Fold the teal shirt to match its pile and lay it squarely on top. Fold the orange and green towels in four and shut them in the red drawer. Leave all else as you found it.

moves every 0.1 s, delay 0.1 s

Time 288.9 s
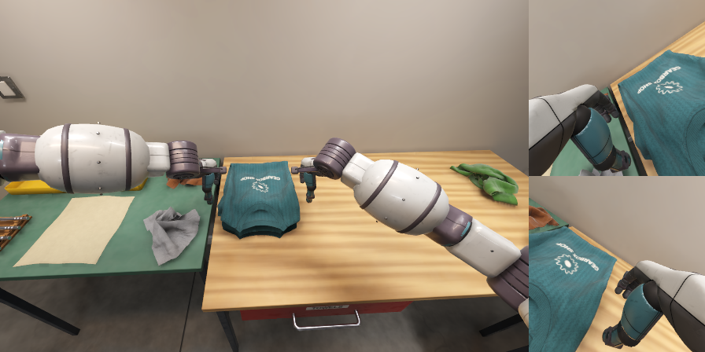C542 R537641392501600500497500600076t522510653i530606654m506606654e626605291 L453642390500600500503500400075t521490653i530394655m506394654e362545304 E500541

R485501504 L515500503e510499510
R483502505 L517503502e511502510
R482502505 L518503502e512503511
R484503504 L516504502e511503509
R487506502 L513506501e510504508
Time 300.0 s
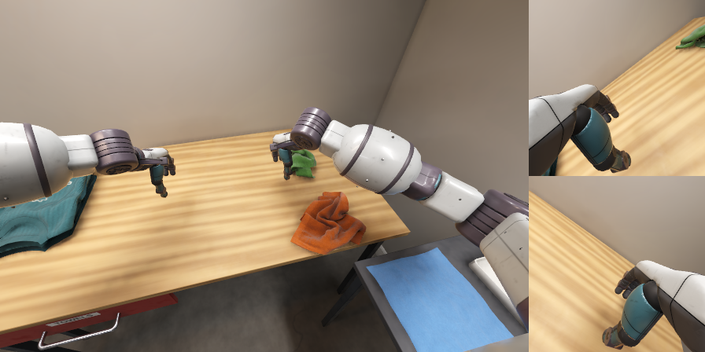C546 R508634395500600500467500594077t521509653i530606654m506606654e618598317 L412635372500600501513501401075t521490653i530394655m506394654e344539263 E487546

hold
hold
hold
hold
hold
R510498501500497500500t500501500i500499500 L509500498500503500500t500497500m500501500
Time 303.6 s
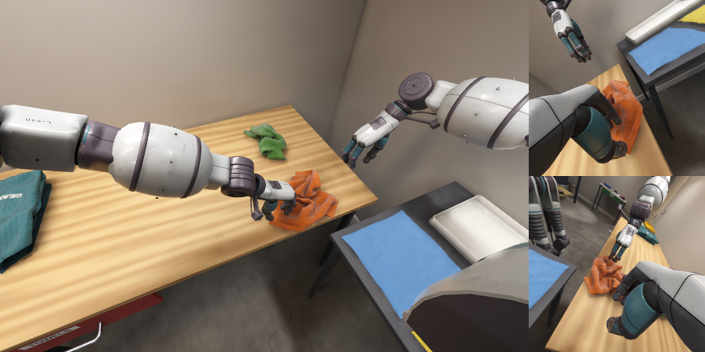C549 R581634383500600500404500473036t522530653i530586655m506586655e655560298 L511659347500600500412500452036t521470653i530414655m506413655e395543307 E480549

hold
hold
hold
L500505500
L500511500
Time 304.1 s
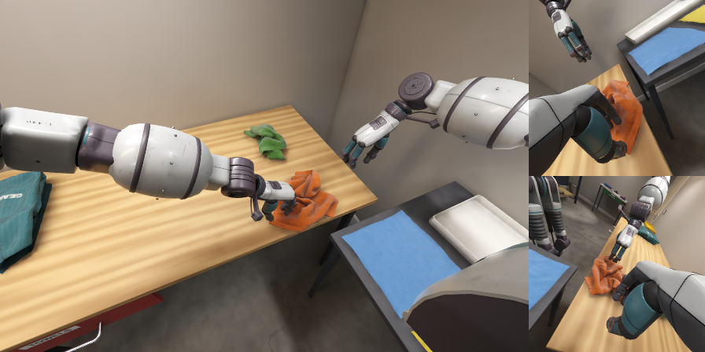C549 R581634384500600500404500473036t522530653i530586655m506586655e655561298 L511659347500600500412500452036t521470653i530414655m506413655e394544307 E480549

L500514499
L500512500
L499507501
hold
hold
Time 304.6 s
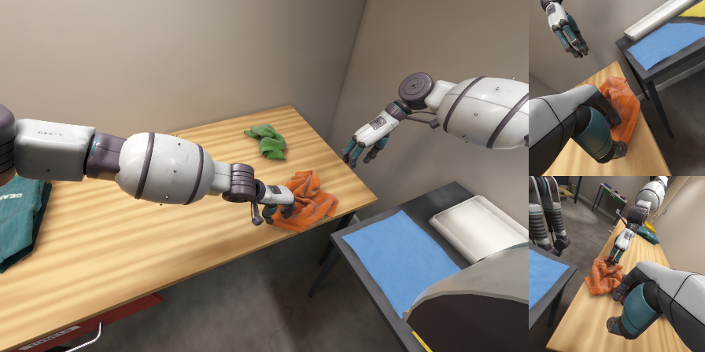C549 R581634383500600500404500473036t522530653i530586655m506586655e655561298 L511665347500600500412500452036t521470653i530414655m506413655e395549307 E480549

hold
L501501499
L500502500
L500503500
L500503500
L500503500
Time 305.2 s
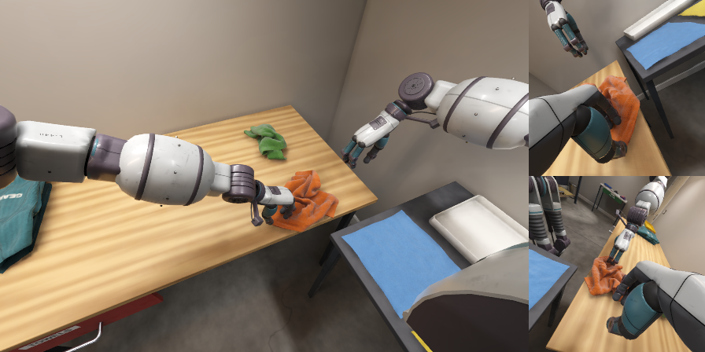C549 R581634384500600500404500473036t522530653i530586655m506586655e655561298 L511665347500600500412500452036t521470653i530414655m506413655e395550307 E480549

L500503500
hold
Li500499500
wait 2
L500503500t500496500i500504500m500503500
Lt500494500i500505500m500505500
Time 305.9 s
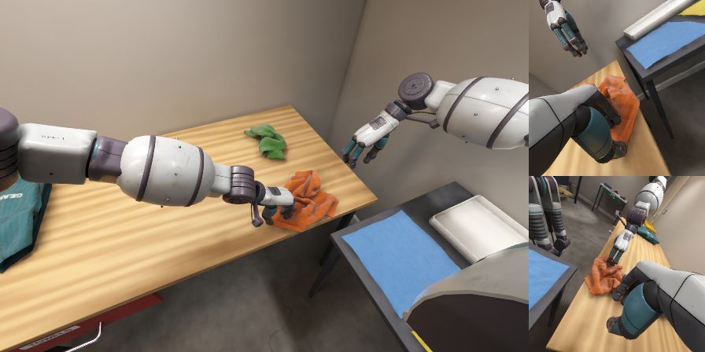C549 R581635384500600500404500473036t522530653i530586655m506586655e655561298 L512666347500600500412500452036t521470653i530414655m506414654e395551307 E480549

Li500505500
L499502500t500494500i500505500m500505500
Lt500495500i500505500m500504500
L499503500t500495500i500505500m500504500
Lt500494500i500506500m500504501
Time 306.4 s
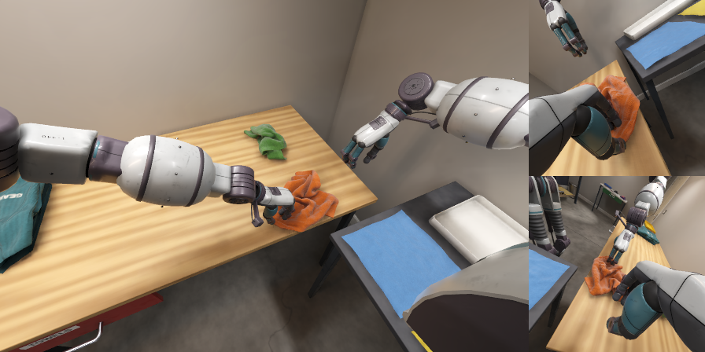C549 R581634384500600500404500473036t522530653i530586655m506586655e655561298 L512666347500600500412500452023t521464654i530421655m506420654e395551307 E480549

Lt500494500i500506500m500504501
Lt500494499i500506499m500504500
Lt500494500i500506500m500505500
Lt500494500i500506500m500505500
Li500505500m500504500
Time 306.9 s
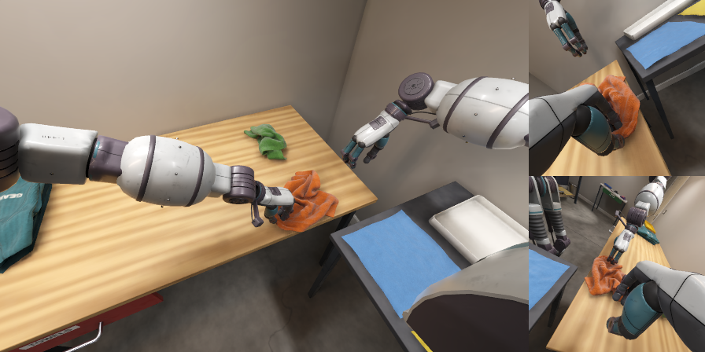C549 R581634384500600500404500473036t522530653i530586655m506586655e655561298 L512666347500600500412500452008t521457653i530429655m506427654e395551307 E480549

Lt500493499i500507499m500505500
Lt500494499i500507499m500505500
Lt500497499i500507499m500505500
Lt501490497i500507498m500502499
Lt502474491i499516493m500507496
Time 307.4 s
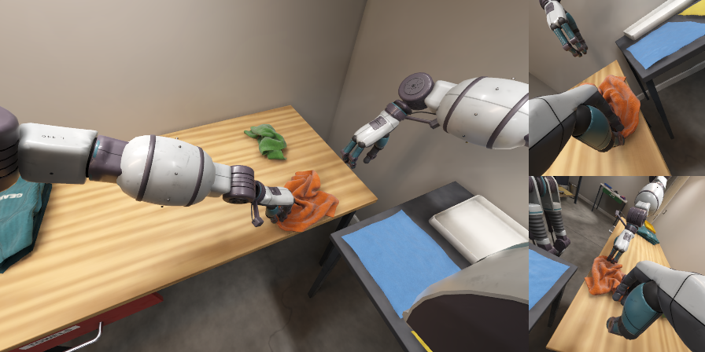C549 R581634384500600500404500473036t522530653i530586655m506586655e655561298 L512666347500600500412500452002t521455655i530433656m506432655e395551307 E480549

L499503499t504461483i498524488m501511494
Lt505458480i498525487m501513493
Li498521489
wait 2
Lm501513494
hold
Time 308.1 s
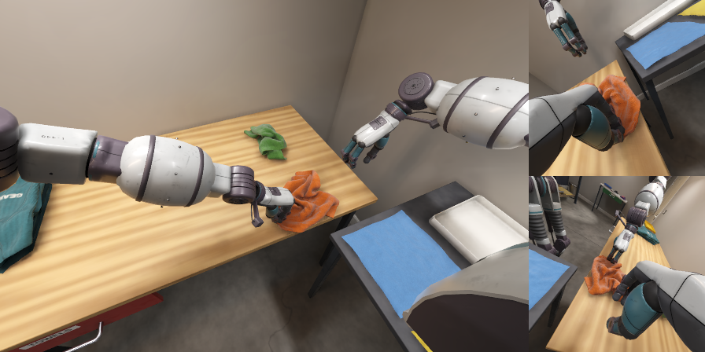C549 R581634384500600500404500473036t522530653i530586655m506586655e655561298 L511666347500600500412500452000t521450653i530439654m506433654e395551307 E480549

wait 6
L499496501
L497490501
L495482502500501500500t506463482
L493476502
L492473503
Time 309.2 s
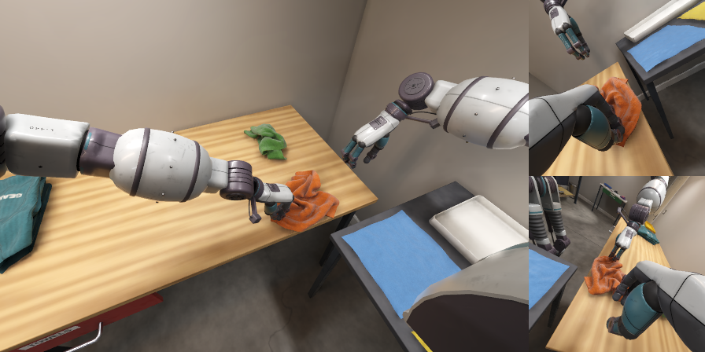C549 R581634383500600500404500473036t522530653i530586655m506586655e655561298 L510660347500600500412500453000t520449653i531439654m507434654e394546306 E480549

L491475502500499500500e496472497
L490477503500497500500e492478495
L489477503500495500500
L488478503499494501500
L486477504500493501500
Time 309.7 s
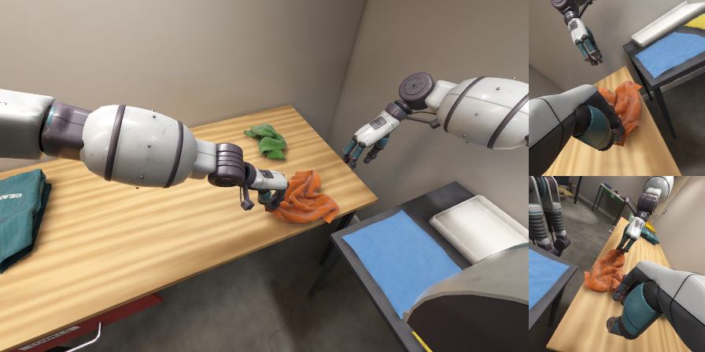C549 R581634383500600500404500473036t522530653i530586655m506586655e655560298 L505647349500600500414500448000t520449653i531439654m507434654e389534304 E480549

L486478504500493500500
L484480504500493500500
L483480504500494500500
L482480505500494500500
L482480505500494500500e487484487
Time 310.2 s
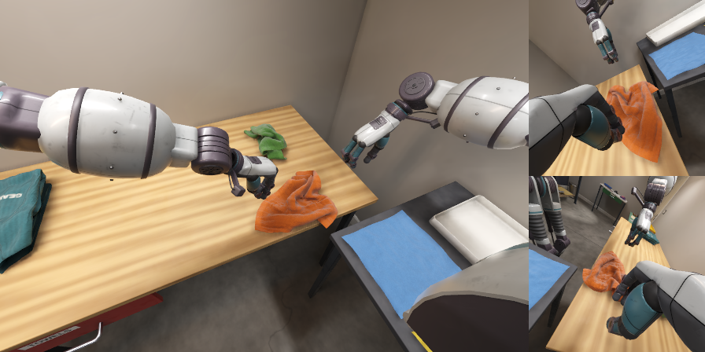C549 R581634383500600500404500473036t522530653i530586655m506586655e655560298 L496636351500600500422500438000t519447652i531439654m507437653e381528297 E480549

L480481505500493500500e488484487
L479482505500493500500e487485486
L478483505499494500500e487488486
L477482506500494500500t506471486i498517491m499506496e487488485
L476484506500493500500t504478490i499512494m499503498
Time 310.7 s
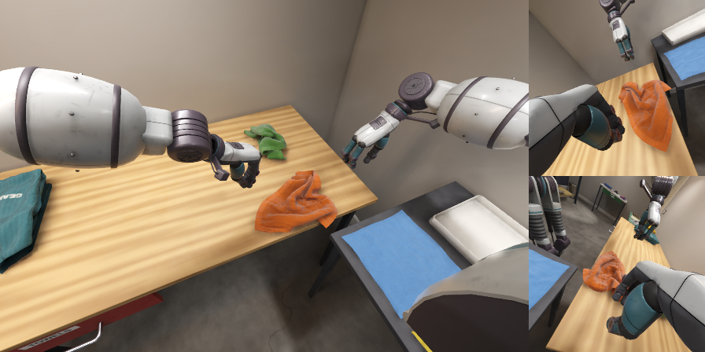C549 R581634383500600500404500473036t522530653i530586655m506586655e655561298 L485625354500600500430500429000t519447652i531439654m507437653e374521290 E480549

L474485506500493500500t503485493i500508496m499501499
L474485507500494500500t502493497i500504499m500498501
L478489506500495501500t501501500i499498501m500497502
L484493504500496501500t501502500m500497502
L492496503m500498501
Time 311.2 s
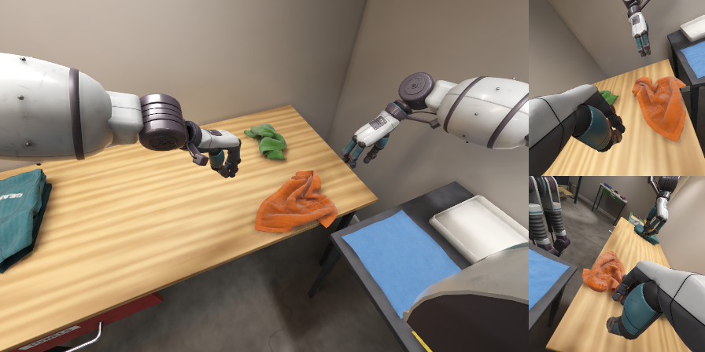C549 R581634384500600500404500473036t522530653i530586655m506586655e655561298 L472618357500600500438500422000t519448652i532436655m505435654e367516282 E480549

hold
hold
Lt502486495i500508496m501504498
L501501499t503480492i499512494m501506497
L505503498500501500500t502493497i500502498m500498499
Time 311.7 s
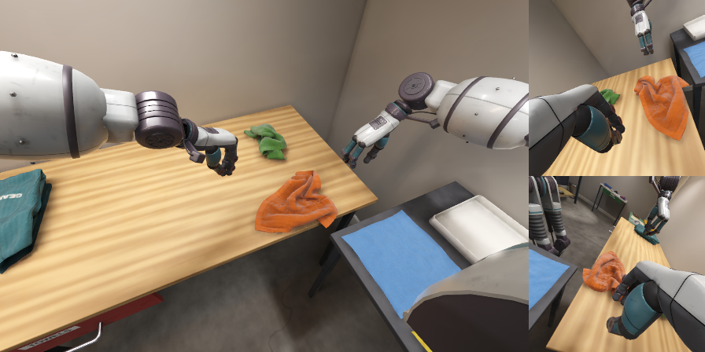C549 R581634383500600500404500473036t522530653i530586655m506586655e655561298 L471618358499600501439500421000t519447651i532437654m506434654e366516280 E480549

L511505496t501518501i499481502m500485501e506501507
L517509494499503500500t501531502i500469502m500478501
L522512492499504500500t500534503i501475502m500475501
L523514491500504500500t500522501i499482500
L523514491500504500500t500509500
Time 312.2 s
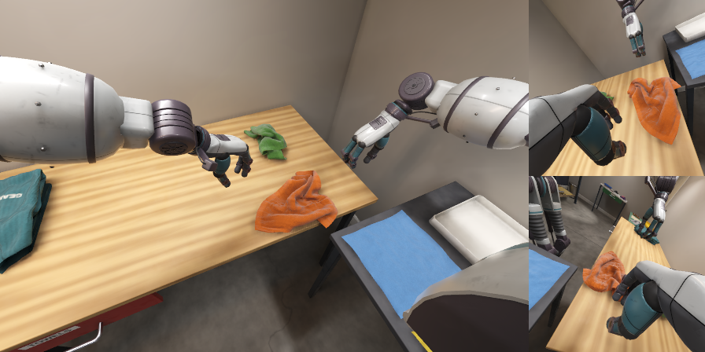C549 R581634383500600500404500473036t522530653i530586655m506586655e655561298 L479622354499600500435499424044t520475653i533409656m506410654e369517285 E480549

L521515492500504499500t501502500i498496499
L520516493500503499500i499500499
L518518493500503500500e509514511
L517517493500504500500e510512511
L516518494500504500500t501499500e509513510
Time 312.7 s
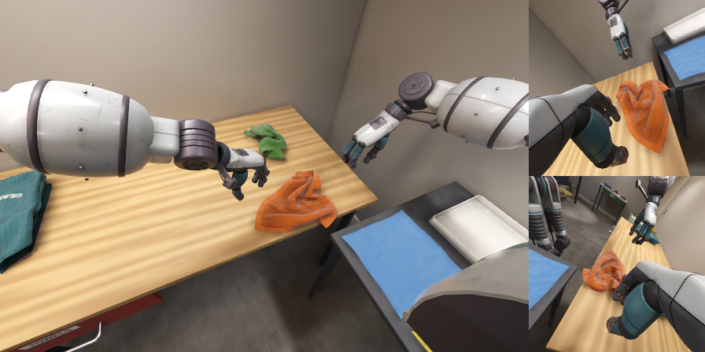C549 R581634384500600500404500473036t522530653i530586655m506586655e655561298 L490631350500600500430499428054t520480653i530405655m506406654e374525291 E480549

L514520494500504500500i499501500e508517509
L513519495500504500500e508516508
L512519495500504499500e508515508
L510520495500503499500
L509520496500503500500
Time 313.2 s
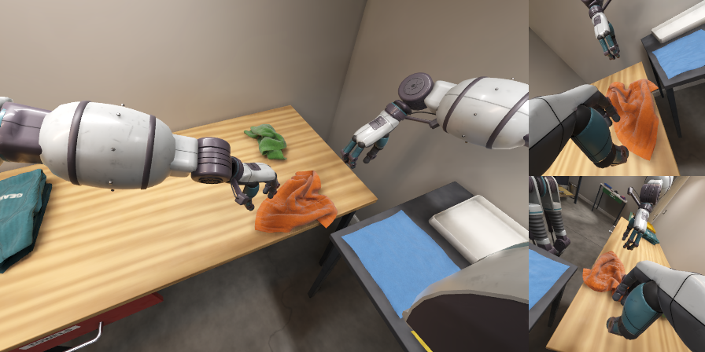C549 R581635384500600500404500473036t522530653i530586655m506586655e655561298 L497641348500600499425500434052t521479653i530406654m506406654e379533297 E480549

L508521496
L508522497
L507525497
L505524498e504522502
L503520498e503517501
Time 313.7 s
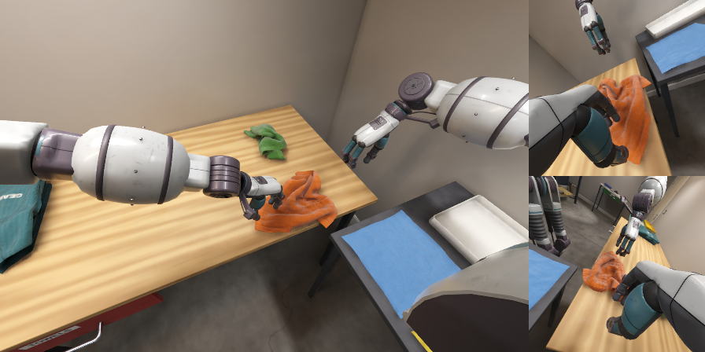C549 R581634384500600500404500473036t522530653i530586655m506586655e655561298 L501653346500600499424499435052t521479653i530406654m506406654e382544299 E480549

L502514499e502513500
L501508499e500508500
hold
L500500500
hold
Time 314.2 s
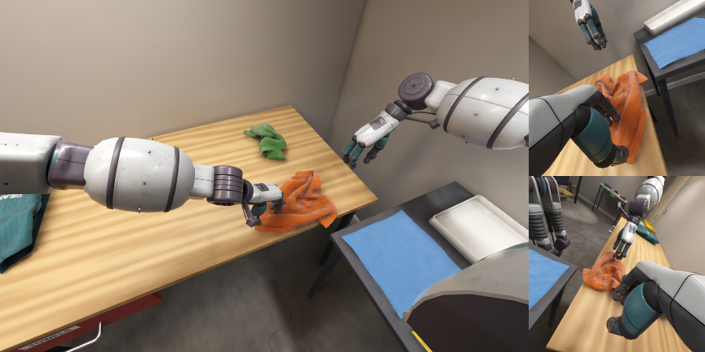C549 R581634383500600500404500473036t522530653i530586655m506586655e655561298 L502658345500600499424499435052t521479653i530406654m506406654e383550300 E480549

L500501500
L500504500
L500507501
L500509501
L500510501
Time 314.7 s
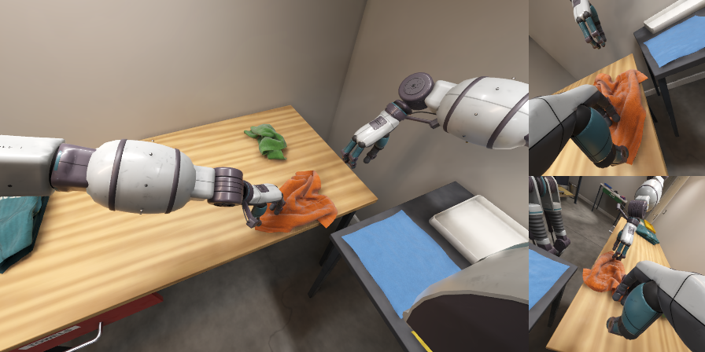C549 R581634383500600500404500473036t522530653i530586655m506586655e655561298 L502660345500600499424499435052t521479653i530406654m506406654e384551300 E480549

L500510500
L500509500
L500505501
hold
hold
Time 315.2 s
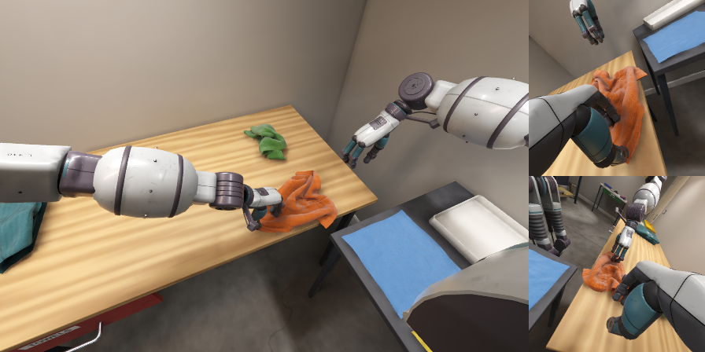C549 R581634383500600500404500473036t522530653i530586655m506586655e655561298 L502664346500600499424499435052t521479653i530406654m506406654e384555300 E480549

hold
L500501500
L500502500
L500503500
L500503500
L500503500
L500503500
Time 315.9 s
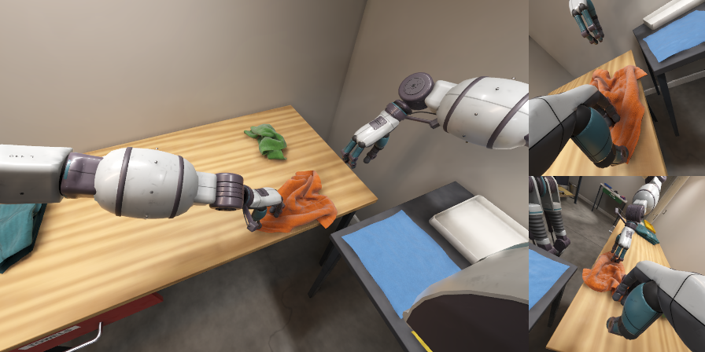C549 R581634384500600500404500473036t522530653i530586655m506586655e655561298 L502665346500600499424500435052t521479653i529406654m506406654e384556299 E480549

Li501499500
hold
hold
L500502499
hold
Li500499501
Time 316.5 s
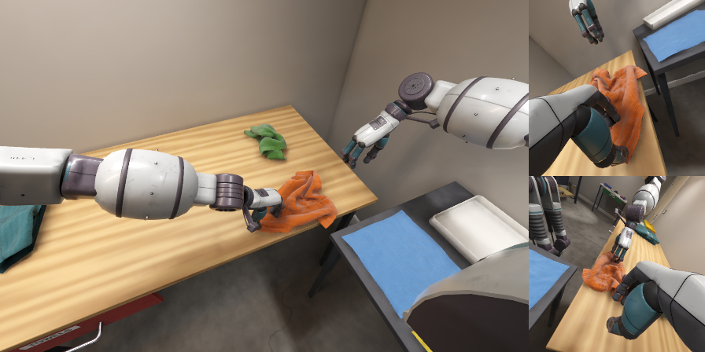C549 R581634384500600500404500473036t522530653i530586655m506586655e655561298 L502666346500600500424500435052t521479653i530406654m506406654e384557299 E480549

hold
L500502500
hold
L500503500
hold
hold
Li500498500
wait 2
Lt500497501i500504500m500503500
Lt500496500i500505500m500505500
L499503500t500495500m500505500
Lt500495500i500506500m500505500
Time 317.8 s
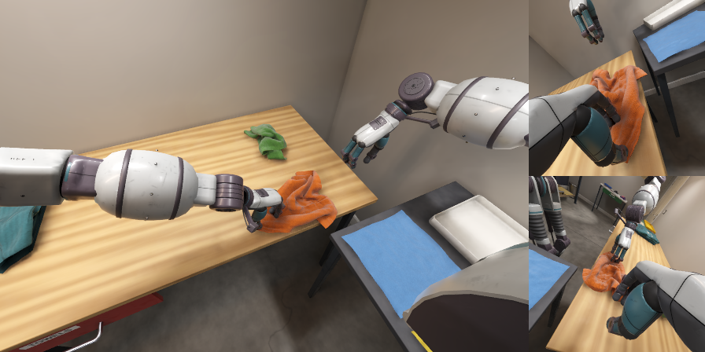C549 R581634384500600500404500473036t522530653i530586655m506586655e655561298 L502665346501600500424500435048t521477653i530408655m506408654e384557299 E480549

Lm500505500
Lt500497500i500506500m500505500
Lt500496500i500506500m500505500
Lt500496500i500506500m500505500
Lt500496500i500507500m500505500
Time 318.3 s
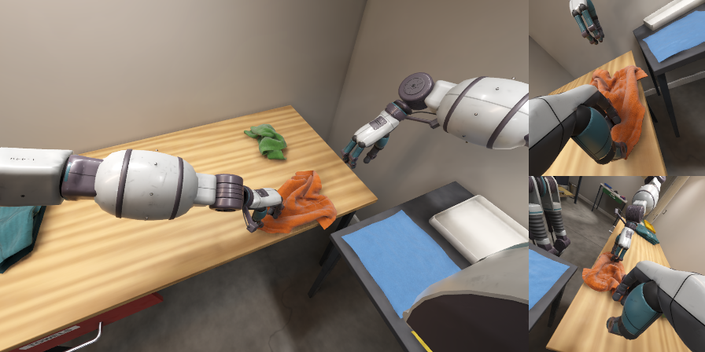C549 R581634384500600500404500473036t522530653i530586655m506586655e655561298 L502665346501600500424500435037t521471653i530413655m506416654e384557299 E480549

Lt500496500i500507499m500505500
Lt500496500i500507499m500505500
Lt500496500i500507500m500505500
Lt500496500i500505500m500505500
Lt500495500i500505500m500505500
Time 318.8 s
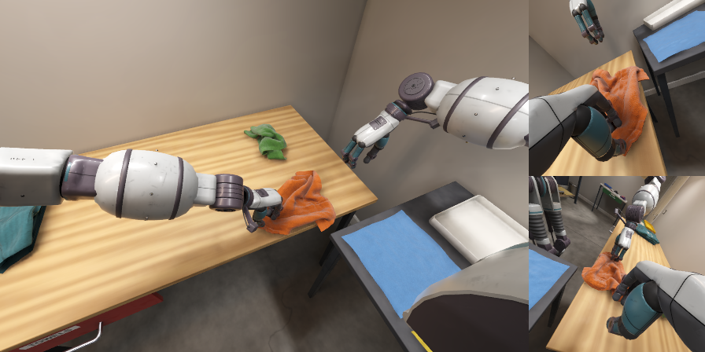C549 R581634384500600500404500473036t522530653i530586655m506586655e655561298 L502666346501600500424500435023t522466653i530420655m506423655e384557299 E480549

Lt500495500i500507500m500505500
Lt500495500m500506500
Lt500495500i500507500m500506500
Lt500495500i500501499m500506500
Lt499494500m500506500
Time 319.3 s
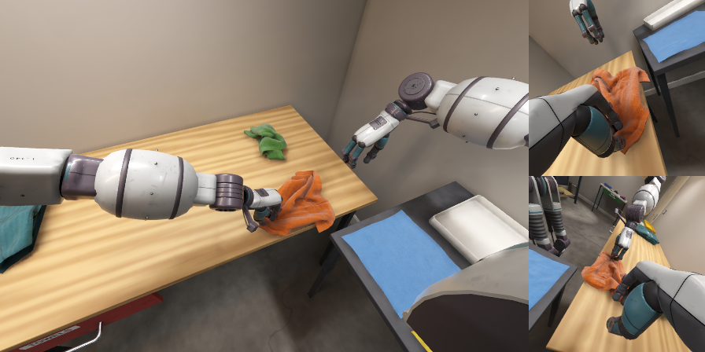C549 R581634384500600500404500473036t522530653i530586655m506586655e655561298 L502665346501600500424500435010t522459654i530427656m506431655e384557299 E480549

Lt499494499m500506499
Lt499493499m500506499
Lt500493499
hold
Lt501492498i500504499m501505498
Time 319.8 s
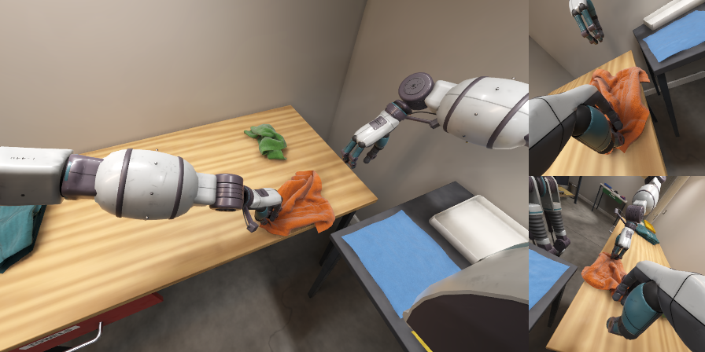C549 R581634384500600500404500473036t522530653i530586655m506586655e655561298 L502665346500600500424500435002t521454654i530427654m505436656e384557299 E480549

Lt502478491i500514495m501510495
Lt504465484i499523491m502515492
Lt505462481i499523490m502516491
Lt505462482
hold
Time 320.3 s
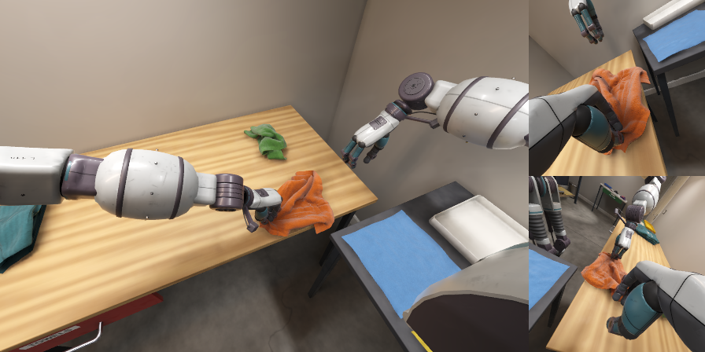C549 R581634384500600500404500473036t522530653i530586655m506586655e655561298 L502666346500600499424500435000t521452653i528431653m504437655e384557299 E480549

L499502500500500500500m504513493
L499503500i502522491
hold
L500503500
Lt501462482i493520491
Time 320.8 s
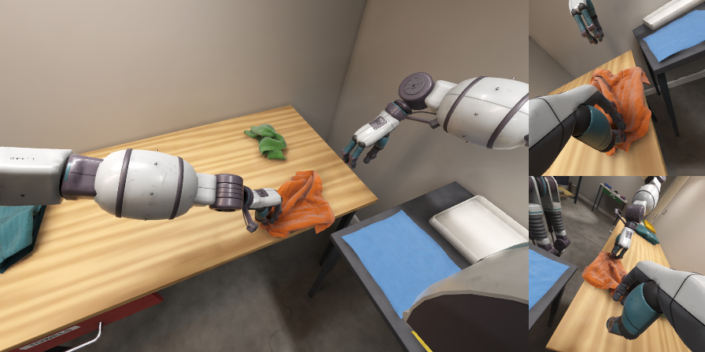C549 R581634384500600500404500473036t522530653i530586655m506586655e655561298 L502666346500600500424500435000t526452653i537433653m504443653e384557299 E480549

Li491518491
Li492519491
Li496521490
Li497522490
hold
hold
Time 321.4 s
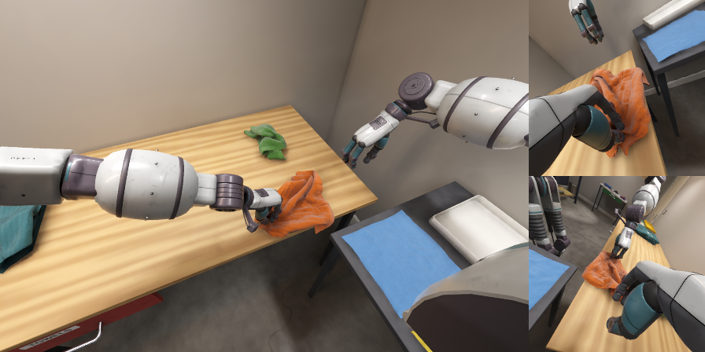C549 R581634384500600500404500473036t522530653i530586655m506586655e655561298 L502666346500600500424500436000t523451653i532431654m504444652e384557299 E480549

hold
hold
L499498501
L498494501
L497489501
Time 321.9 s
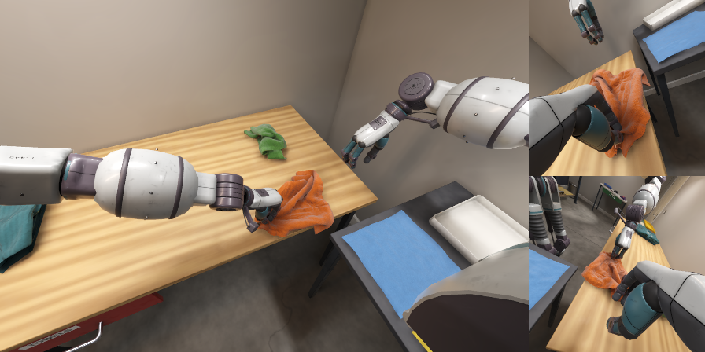C549 R581634383500600500404500473036t522530653i530586655m506586655e655561298 L502665346500600500424500435000t521451653i526430654m504443652e384556299 E480549

L497484500
L497480501t506463482
L496481501500500501500
L495482502e498480500
L494482503e497479499
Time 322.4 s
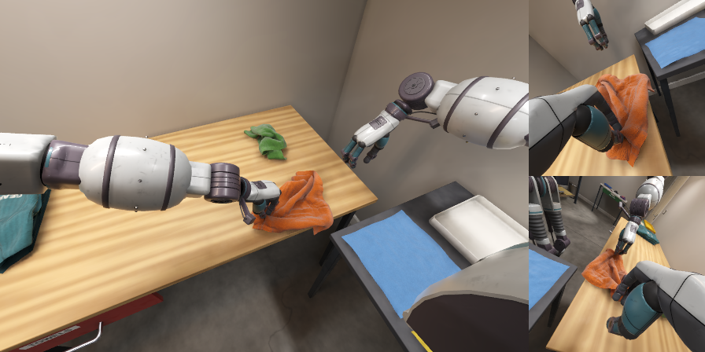C549 R581634384500600500404500473036t522530653i530586655m506586655e655561298 L500656346500600500424500435000t520451653i525430654m504443653e382550299 E480549

L493482503500500500500e496479498
L492483503e496480497
L491483504
L491483505
L492487504
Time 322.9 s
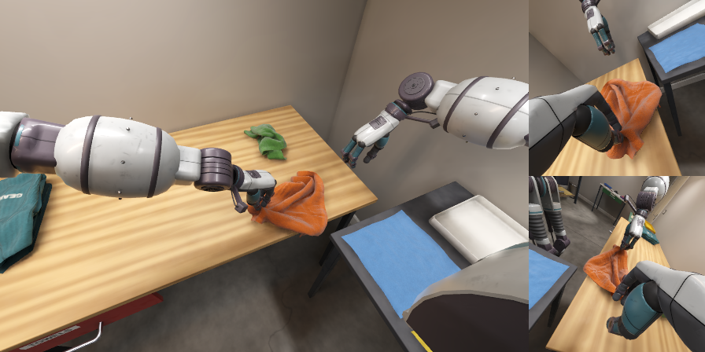C549 R581634384500600500404500473036t522530653i530586655m506586655e655561298 L496646348500600500424500435000t520451653i525430654m504443653e380539297 E480549

L494491503
L497495502
hold
hold
hold
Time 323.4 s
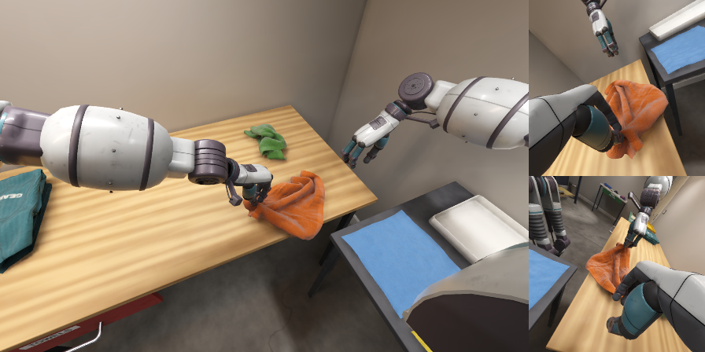C549 R581635384500600500404500473036t522530653i530586655m506586655e655561298 L494643349500600500424500435000t520451653i525430654m504443653e379534296 E480549

hold
hold
L497495504
L494490508500499500500
L490483514500498500500
L488479517500497500500e500476497
